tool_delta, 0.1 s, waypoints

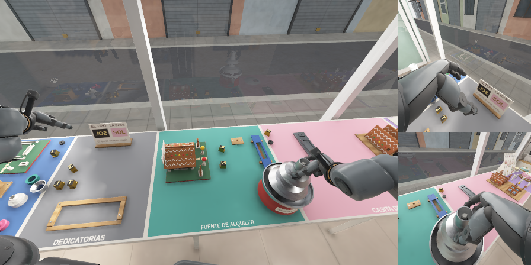R 367 501 302, -30 90 30, 78 6 62, 42, tips 17 6 123, 27 85 125, 6 44 72, -13 40 65. L -525 401 434, 22 81 54, 93 0 -37, 80, tips 17 2 124, 28 -95 125, 6 -95 124, -13 -40 67. Base. Camera 729, 0 72 69, 100 0 0

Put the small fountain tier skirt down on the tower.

R500500500500500500501t500500500i500500500m500500502r500500502 L501500500500500500501t500500500i500500500m500499500r500500500 B500500500
